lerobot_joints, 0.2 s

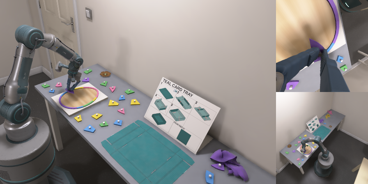R joints 10 22 115 19 54 -45, 473 -11 826, -10 28 -95, -37 88 30, 10. Torso joints 21. Base. Camera -595 -959 1768, 76 29 -57, 39 -92 5
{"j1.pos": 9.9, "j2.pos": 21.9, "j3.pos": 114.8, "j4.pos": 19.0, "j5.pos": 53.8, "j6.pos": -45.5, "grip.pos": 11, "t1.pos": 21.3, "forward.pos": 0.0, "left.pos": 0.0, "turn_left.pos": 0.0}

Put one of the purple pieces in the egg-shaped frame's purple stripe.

{"j1.pos": 14.9, "j2.pos": 19.1, "j3.pos": 119.9, "j4.pos": 13.6, "j5.pos": 55.2, "j6.pos": -60.4, "grip.pos": 7, "t1.pos": 21.3, "forward.pos": 0.1, "left.pos": 0.0, "turn_left.pos": 0.0}
